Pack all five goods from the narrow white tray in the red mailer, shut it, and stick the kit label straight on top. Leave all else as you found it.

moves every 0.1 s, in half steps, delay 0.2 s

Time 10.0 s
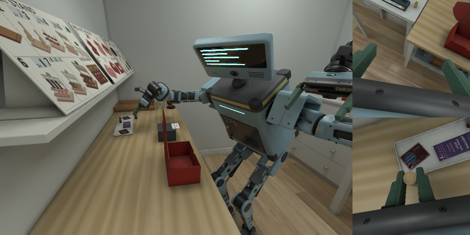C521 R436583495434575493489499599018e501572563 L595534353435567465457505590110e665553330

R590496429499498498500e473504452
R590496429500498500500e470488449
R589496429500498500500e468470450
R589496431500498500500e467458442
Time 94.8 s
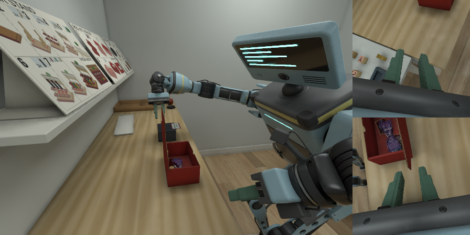C521 R482570442509581442401500485026e550543488 L534571317447570548585540535026e639522270

L431498561503512480500
L426498565504512477500
L425498566504512477500
L425498567502514478500
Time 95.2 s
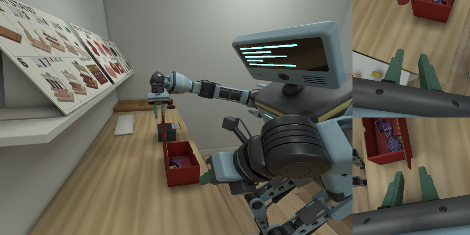C521 R482570442509581442401500485026e550543488 L520570329463577552592526528026e617514278

L427498567502514478500e388532567
L428496564503512480500e390552566
L441498548504508481500e413562553
L464498533502506489500e441562529
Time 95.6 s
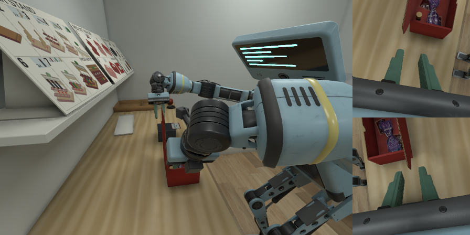C521 R482570442509581442401500485026e550543488 L504570344482580557598508519026e591515293

L479500517500504496500e462564508
L488500507501500497500e476558499
hold
hold
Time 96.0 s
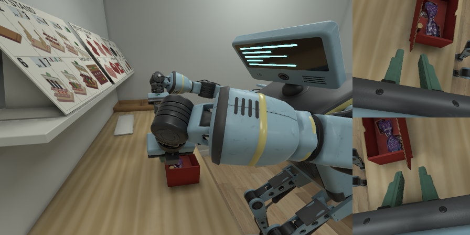C521 R482570442509581442401500485026e550543488 L496570350491581558599500515026e577529300

hold
L500498500
L505488492498498501500
L517470478494492500500
